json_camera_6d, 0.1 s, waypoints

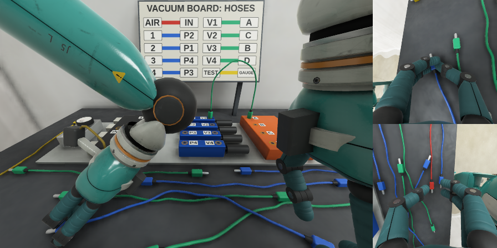R 139 107 137, 19 92 35, 2 35 -94, 21, tips 0 -20 145, 12 19 146, -12 19 147. L -179 147 207, -67 73 14, 4 -15 99, 0, tips 0 8 143, 12 2 142, -12 -13 147. Base. Head 0 29. Camera 246, 0 -88 -48
{"right": {"position": [0.139, 0.107, 0.137], "rotation": [0.982, -0.183, -0.048, 0.019, 0.349, -0.937], "gripper": 0.021, "thumb": [0.000, -0.020, 0.145], "index": [0.012, 0.019, 0.146], "middle": [-0.012, 0.019, 0.147]}, "left": {"position": [-0.179, 0.147, 0.207], "rotation": [-0.741, -0.668, -0.070, 0.042, -0.150, 0.988], "gripper": 0.000, "thumb": [0.000, 0.008, 0.143], "index": [0.012, 0.002, 0.142], "middle": [-0.012, -0.013, 0.147]}, "base": [0.000, 0.000, 0.000], "head": [0.001, 0.500]}

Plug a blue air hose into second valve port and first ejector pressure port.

{"right": {"position": [0.139, 0.106, 0.138], "rotation": [0.982, -0.182, -0.049, 0.020, 0.356, -0.934], "gripper": 0.021, "thumb": [0.000, -0.020, 0.145], "index": [0.012, 0.018, 0.146], "middle": [-0.012, 0.019, 0.146]}, "left": {"position": [-0.179, 0.149, 0.207], "rotation": [-0.747, -0.661, -0.075, 0.034, -0.150, 0.988], "gripper": 0.000, "thumb": [0.000, -0.017, 0.127], "index": [0.012, 0.016, 0.134], "middle": [-0.012, 0.016, 0.132]}, "base": [0.000, -0.001, 0.000], "head": [-0.002, 0.500]}
